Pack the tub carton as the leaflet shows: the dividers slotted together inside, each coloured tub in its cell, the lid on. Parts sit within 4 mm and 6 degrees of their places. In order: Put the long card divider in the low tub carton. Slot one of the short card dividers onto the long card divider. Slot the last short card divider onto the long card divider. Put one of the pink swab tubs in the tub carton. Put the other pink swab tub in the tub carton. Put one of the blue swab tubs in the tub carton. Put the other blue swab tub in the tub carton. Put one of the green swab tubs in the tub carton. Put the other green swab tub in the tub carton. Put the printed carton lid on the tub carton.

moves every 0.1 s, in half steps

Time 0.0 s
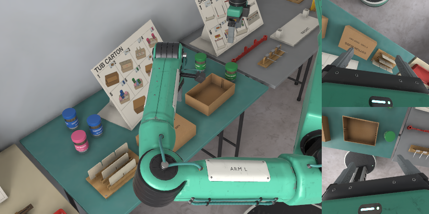C543 R562684543500600500540500592110e648643575 L497691444499600500460500408110e491650352

R501498497 L501498497
B500501495
B501505483
B502509466
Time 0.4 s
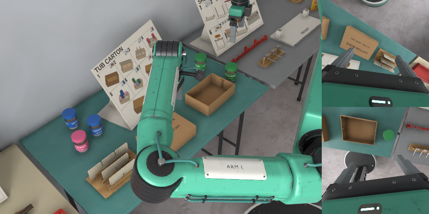C543 R565684545500600500543500590110e651643574 L497691448499600500457500410110e490650355

B503513450
B504516439
B504518432
B504518430
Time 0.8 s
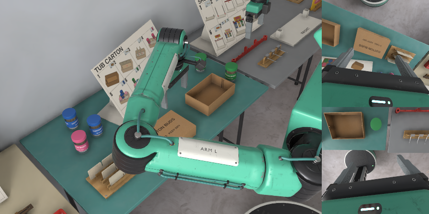C543 R585684548500600500559500581110e673643563 L500691465499600500442500419110e477650373

B504517433
B504514442
B503511456
B502507472
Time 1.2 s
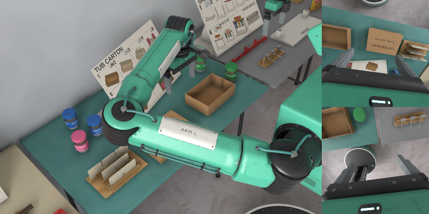C543 R602684549500600500570500571110e693643548 L506691480499600500430500429110e469650395

hold
hold
hold
L488506492500492500500
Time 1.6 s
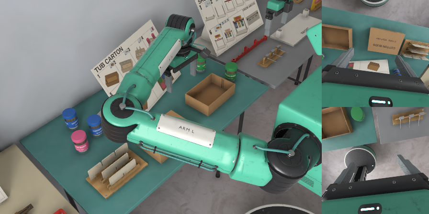C543 R603684549500600500571500570110e695643547 L506691481499600500430500429110e468650397

L472516484500482500460
L456528475500472500460
L447534471500466500460
L442540468500462500460
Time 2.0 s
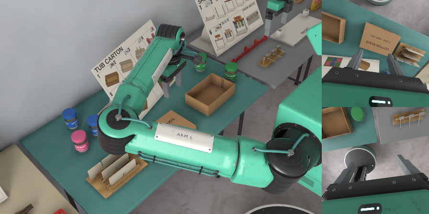C543 R603684549500600500571500570110e695643547 L497697476500600500446500416054e466653391

L439542468500460500460
L439540468500460500500
L439540468500460500500
L439540468500460500500e495516458
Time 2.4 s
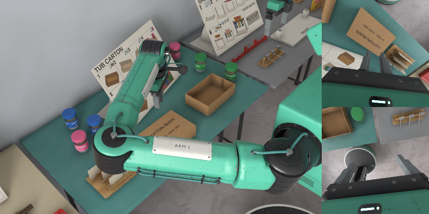C543 R603684549500600500571500570110e695643547 L484706470500600500473500404024e463658381

L439538468502460501500
L439538468501460503500
L440540467499460502500
L439542468500460500500
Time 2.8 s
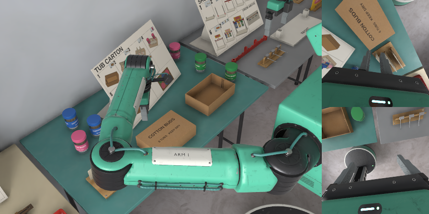C543 R603684549500600500571500570110e695643547 L471715463500600500502500400024e463662372

L439540468500460500500
L439540468500460500500
L441540470500460500500
L439540468500460500500
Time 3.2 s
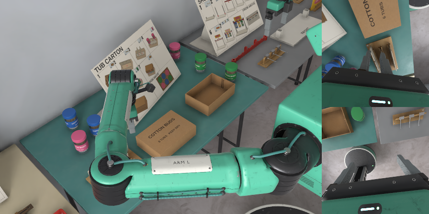C543 R603684549500600500571500570110e695643547 L458723457501600500531500405024e463667365

L439540468502460501500e501512477
L441540470501460503500
L443542471499460502500
L449546472500462500500
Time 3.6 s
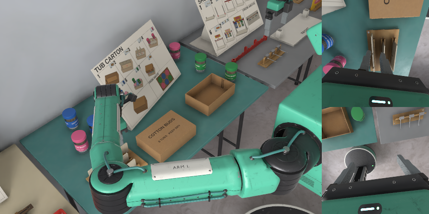C543 R603684549500600500571500570110e695642547 L445733451500600500557500418024e463670360

L455546477502466501500
L468542483500472500500
L482532490500478500500
L493516496
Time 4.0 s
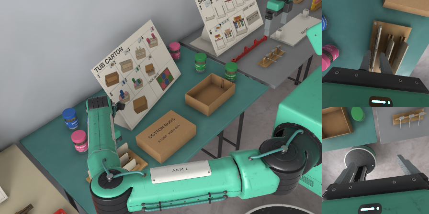C543 R603684549500600500571500570110e695642547 L440741448501600500571499430024e463673359

L499504497
hold
hold
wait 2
L503496499
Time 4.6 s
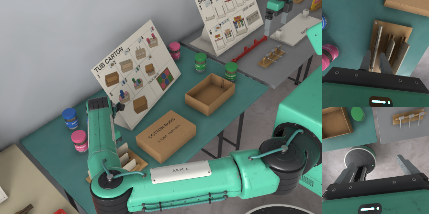C543 R603684549500600500571500570110e695642547 L439741448500600500571500430024e463673359

hold
hold
hold
L497490491
L492484483
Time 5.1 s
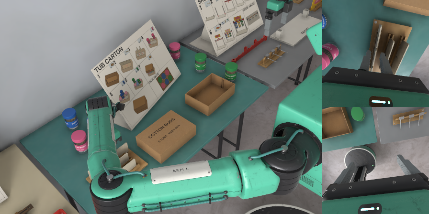C543 R603684549500600500571500570110e695642547 L439740447500600500571500430024e463673358

L493486486
L499496494
L501510498
L503522499
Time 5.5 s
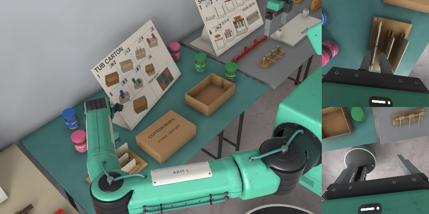C543 R603684549500600500571500570110e695642547 L438740446500600500571500430024e463673357

L501532498
L501536498
L501530498
L501518498
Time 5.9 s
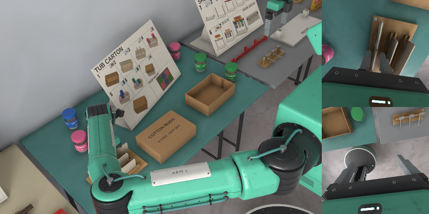C543 R603684549500600500571500570110e695642547 L438747446500600500571500430024e463676358

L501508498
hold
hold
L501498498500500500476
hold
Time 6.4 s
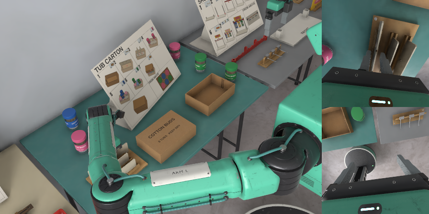C543 R603684549500600500571500570110e695642547 L438748446500600500571500430024e463676358

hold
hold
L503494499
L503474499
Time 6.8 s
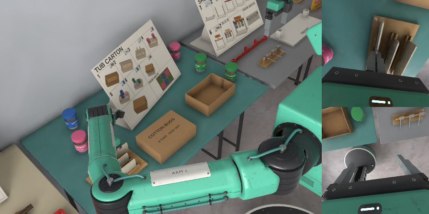C543 R603684549500600500571500570110e695642547 L438748446500600500571500430002e463676358

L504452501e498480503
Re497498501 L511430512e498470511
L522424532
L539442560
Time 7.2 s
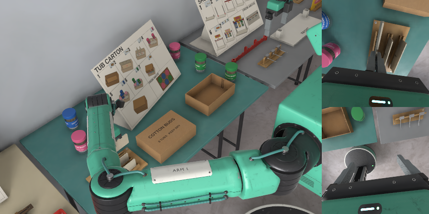C543 R603684549500600500571500570110e695642547 L440735449500600500571500430003e463671359

L553468582
L564488587
L573492585
L580494578e502494576
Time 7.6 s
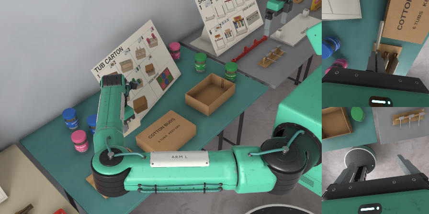C543 R603684549500600500571500570110e695642547 L453731467500600500571500430002e462670374

L585492574502498501500e505488578
L587492571
L588492570
L589494568
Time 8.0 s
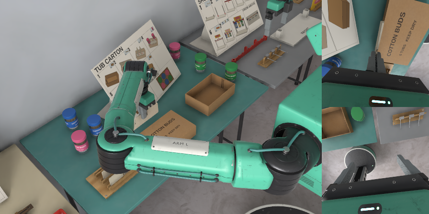C543 R603684549500600500571500570110e695642547 L470730482500600500572500431002e463668390

L588492567
L589492565
L590492566
L592494565500498500500
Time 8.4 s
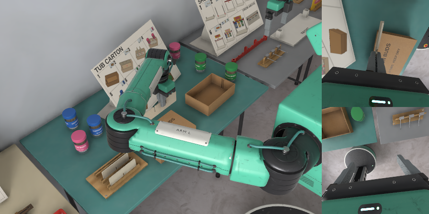C543 R603684549500600500571500570110e695642547 L486729495500600500572500431002e468668407

L590494563e537494588
L590492563e540490583
L590492563
L591492562
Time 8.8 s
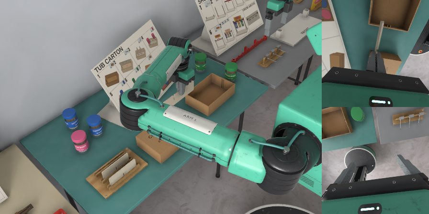C543 R603684549500600500571500570110e695642547 L508728511500600500573500431002e476666424

L591494562
L590492563
L590494563
L587498561
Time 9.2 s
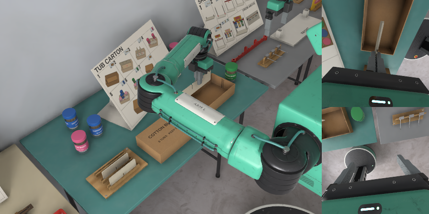C543 R603684549500600500571500570110e695642547 L527727525500600499573500431002e488666441

L579506554503498499500
L560516540
L538522523
L516516508500500500500
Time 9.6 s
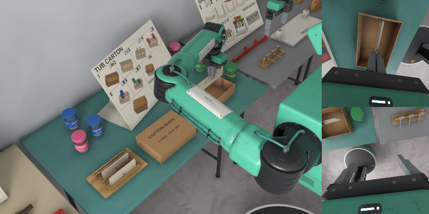C543 R603684549500600500571500570110e695642547 L540730535500600500573500432002e498669451

hold
L499498497
hold
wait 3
L499498494
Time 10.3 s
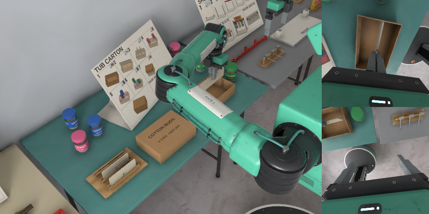C543 R603684549500600500571500570110e695642547 L540731535500600500573500432002e499669452

hold
hold
hold
L499508497503500499500
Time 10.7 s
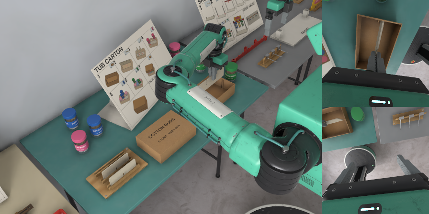C543 R603684549500600500571500570110e695642547 L540731535500600500573500432002e499669452

L499516497504502501500
L498522496
L499520497
L501522498
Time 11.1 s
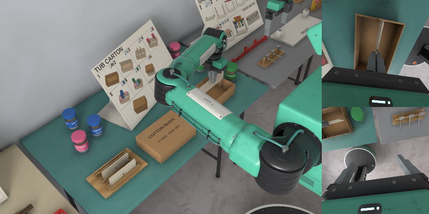C543 R603684549500600500571500570110e695642547 L540736535500600502573502431002e498671451

L502526497
L501538496
L498546496
L499544497
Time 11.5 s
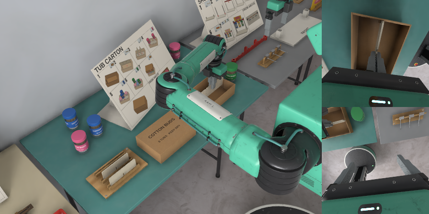C543 R603684549500600500571500570110e695642547 L540744535500600502573501431002e498675451

L501536498
L501522498
L501512496
hold
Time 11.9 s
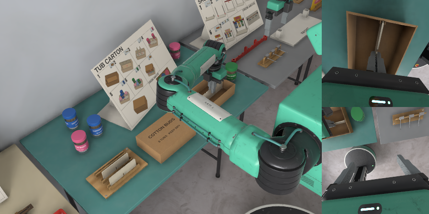C543 R603684549500600500571500570110e695642547 L540749535499600502573502431002e499679452

L499500497
hold
hold
L499498497501500498518
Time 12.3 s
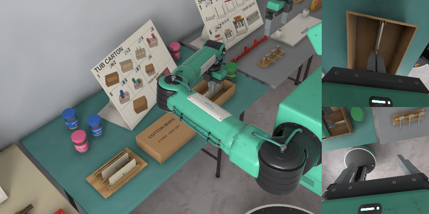C543 R603684549500600500571500570110e695642547 L540749535499600501573501431002e499679452

hold
hold
hold
L501494498
